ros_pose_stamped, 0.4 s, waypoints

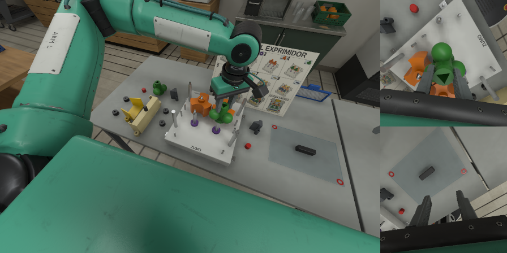R 462 -450 1068, 0 0 -100, -50 -86 0, 47. L 454 7 1031, 0 0 -100, -62 79 0, 34. Base. Camera 121 20 1387, 51 17 -84, 32 -95 0
right_pose: {position: {x: 0.4617, y: -0.4499, z: 1.0677}, orientation: {x: 0.965, y: -0.260, z: -0.002, w: 0.000}}
right_gripper: {position: 0.0467}
left_pose: {position: {x: 0.4544, y: 0.0068, z: 1.0306}, orientation: {x: 0.326, y: -0.945, z: 0.002, w: 0.000}}
left_gripper: {position: 0.0344}
base: {forward: 0.0000, left: 0.0000, turn_left: 0.000}

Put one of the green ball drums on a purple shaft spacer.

right_pose: {position: {x: 0.4616, y: -0.4501, z: 1.0677}, orientation: {x: 0.965, y: -0.260, z: -0.002, w: 0.000}}
left_pose: {position: {x: 0.4540, y: 0.0066, z: 0.9699}, orientation: {x: 0.326, y: -0.946, z: 0.002, w: 0.000}}
left_gripper: {position: 0.0000}
base: {forward: -0.0002, left: 0.0000, turn_left: 0.000}
